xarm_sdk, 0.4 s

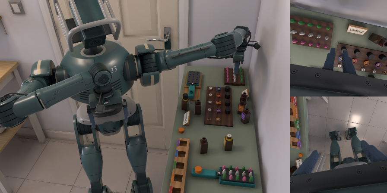R 287 19 242, 0 0 -100, 0 -100 0, 110. L -58 689 123, 0 1 -100, 91 -42 -1, 19. Base. Camera 1086 51 952, -78 11 -61, 19 98 -7
right.set_servo_cartesian([287.3, 19.2, 242.0, -179.9, 0.0, 0.0])
right.set_gripper_position(850)
left.set_servo_cartesian([-58.0, 689.3, 122.6, -179.5, -0.5, 65.4])
left.set_gripper_position(149)
base.move(0.0, 0.0, 0.0)

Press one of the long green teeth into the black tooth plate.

right.set_servo_cartesian([287.6, 19.6, 241.9, -180.0, 0.0, 0.0])
left.set_servo_cartesian([-57.7, 689.6, 122.1, -179.5, -0.5, 65.4])
base.move(-11.3, 33.8, 2.4)
